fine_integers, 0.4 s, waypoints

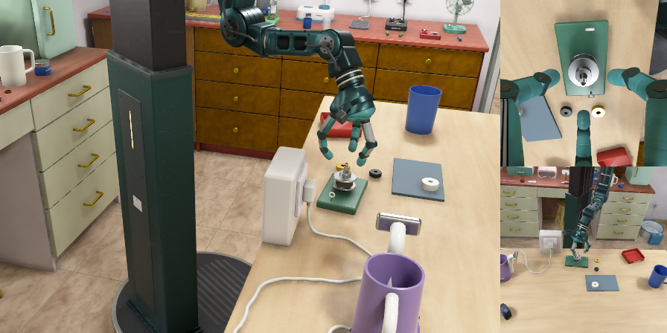R 148 -419 114, 0 0 -100, 6 100 0, 65, tips 0 -41 152, 35 20 152, -36 21 152. Base. Camera -716 -1134 638, 56 69 -46, 78 -62 2
14768,-41865,11375,868,31365,-54,6515,0,-4069,15221,3533,2040,15186,-3562,2057,15203,0,0,0

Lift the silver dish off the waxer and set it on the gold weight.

14821,-41878,7910,873,31368,-57,6446,0,-3973,15220,3498,2046,15184,-3473,2011,15202,6,1,0
